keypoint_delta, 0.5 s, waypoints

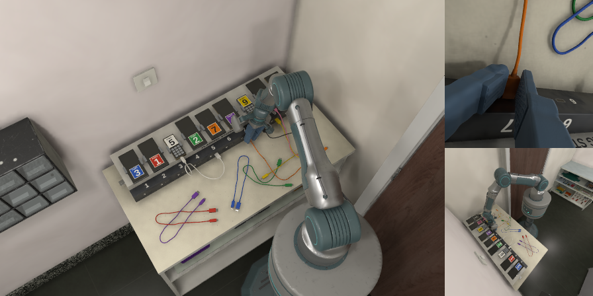R 64 1564 897, -26 95 -16, -80 -30 -51, 14. Base. Camera 2403, -3 88 48, 100 3 0

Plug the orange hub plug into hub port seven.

R500500497513505509489496495 B500500500
